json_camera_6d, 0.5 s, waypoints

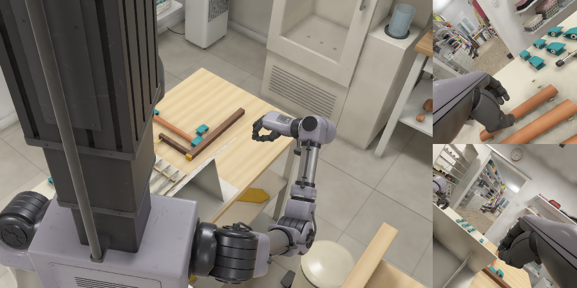R 130 -23 1528, -49 40 78, -73 -67 -11, 0, tips 15 41 123, 21 51 125, 5 49 125, -12 41 60, -27 39 55. L -537 268 1583, -6 68 73, 78 49 -39, 28, tips 15 -25 124, 22 -68 125, 5 -68 125, -11 -40 66, -27 -38 60. Base. Camera 2231, 5 -68 -73
{"right": {"position": [0.130, -0.023, 1.528], "rotation": [-0.479, 0.623, -0.619, -0.731, -0.673, -0.112], "gripper": 0.000, "thumb": [0.015, 0.041, 0.123], "index": [0.021, 0.051, 0.125], "middle": [0.005, 0.049, 0.125], "ring": [-0.012, 0.041, 0.060], "little": [-0.027, 0.039, 0.055]}, "left": {"position": [-0.537, 0.268, 1.583], "rotation": [0.623, -0.546, 0.560, 0.780, 0.487, -0.393], "gripper": 0.028, "thumb": [0.015, -0.025, 0.124], "index": [0.022, -0.068, 0.125], "middle": [0.005, -0.068, 0.125], "ring": [-0.011, -0.040, 0.066], "little": [-0.027, -0.038, 0.060]}, "base": [0.000, 0.000, 0.000]}

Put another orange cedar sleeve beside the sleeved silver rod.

{"right": {"position": [0.130, -0.023, 1.528], "rotation": [-0.479, 0.623, -0.619, -0.731, -0.673, -0.112], "gripper": 0.000, "thumb": [0.016, 0.044, 0.123], "index": [0.021, 0.049, 0.124], "middle": [0.005, 0.048, 0.124], "ring": [-0.012, 0.041, 0.060], "little": [-0.027, 0.039, 0.055]}, "left": {"position": [-0.539, 0.298, 1.613], "rotation": [0.617, -0.550, 0.564, 0.786, 0.474, -0.397], "gripper": 0.028, "thumb": [0.015, -0.025, 0.124], "index": [0.022, -0.069, 0.125], "middle": [0.005, -0.068, 0.125], "ring": [-0.011, -0.040, 0.066], "little": [-0.027, -0.037, 0.059]}, "base": [0.000, 0.000, 0.000]}
